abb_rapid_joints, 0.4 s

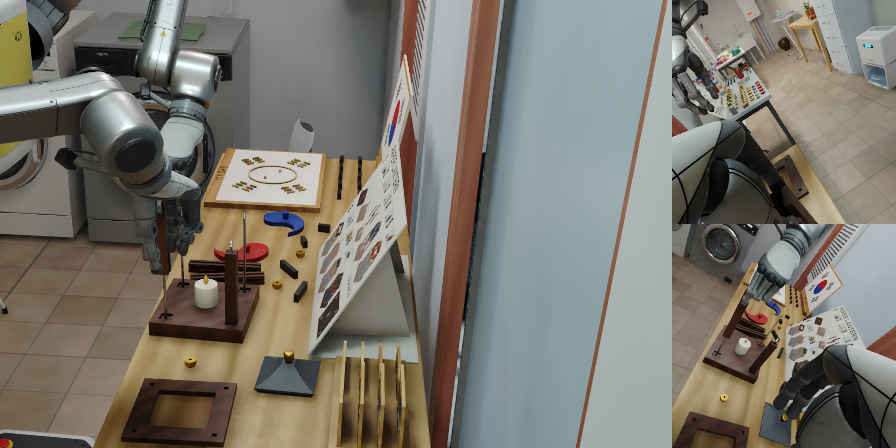R joints 35 96 -29 124 121 -59 -39, 483 -353 301, 1 0 -100, 27 96 1, 45, tips 14 20 134, 26 81 135, 7 81 135, -11 43 71. L joints 132 28 -130 134 121 15 -4, 398 -69 248, -12 -6 -99, 0 100 -6, 7, tips 16 -34 134, 17 -66 136, 7 -49 68, -11 -47 61. Torso joints 760. Base. Camera 775 -1409 842, -5 91 -41, 100 8 4
T_ROB_R: MoveAbsJ [35.2,95.6,-28.7,124.5,121.3,-59.0,-39.4], vmax, fine, tool0;
T_ROB_R: g_MoveTo 45.4;
T_ROB_R: Set_thumb [13.5,19.7,133.8];
T_ROB_R: Set_index [26.0,81.2,135.4];
T_ROB_R: Set_middle [7.3,81.4,135.2];
T_ROB_R: Set_ring [-10.7,43.0,71.2];
T_ROB_L: MoveAbsJ [131.9,27.9,-130.0,133.9,121.4,15.3,-3.7], vmax, fine, tool0;
T_ROB_L: g_MoveTo 6.6;
T_ROB_L: Set_thumb [15.9,-34.4,134.1];
T_ROB_L: Set_index [16.7,-65.6,135.6];
T_ROB_L: Set_middle [7.5,-48.9,68.3];
T_ROB_L: Set_ring [-10.8,-46.9,60.7];
Set_torso [760.3];
Set_base [0.0,0.0,0.0];

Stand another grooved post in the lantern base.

T_ROB_R: MoveAbsJ [34.9,95.8,-28.7,124.5,121.6,-58.9,-39.7], vmax, fine, tool0;
T_ROB_R: g_MoveTo 45.6;
T_ROB_R: Set_thumb [13.4,19.8,133.8];
T_ROB_R: Set_index [26.0,81.1,135.4];
T_ROB_R: Set_middle [7.2,81.2,135.2];
T_ROB_R: Set_ring [-10.7,43.0,71.3];
T_ROB_L: MoveAbsJ [97.5,39.7,-104.4,124.4,110.6,-17.4,-2.3], vmax, fine, tool0;
T_ROB_L: g_MoveTo 0.0;
T_ROB_L: Set_thumb [16.7,-42.5,131.1];
T_ROB_L: Set_index [17.7,-57.7,133.3];
T_ROB_L: Set_middle [7.4,-48.9,68.2];
Set_base [-0.1,0.0,0.0];
